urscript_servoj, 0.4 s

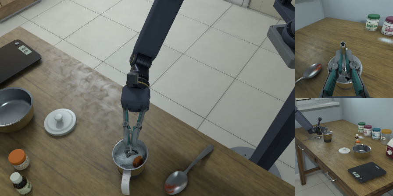R joints 23 76 29 85 71 52 28, 625 192 135, 24 94 -23, 97 -24 0, 6. Camera 634 544 718, -9 -63 -77, -99 14 0
servoj([0.3935, 1.3277, 0.5062, 1.4755, 1.2411, 0.9110, 0.4852])
rq_move(239)

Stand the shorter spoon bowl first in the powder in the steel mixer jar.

servoj([0.3934, 1.3341, 0.5033, 1.4712, 1.2394, 0.9106, 0.4831])
rq_move(255)
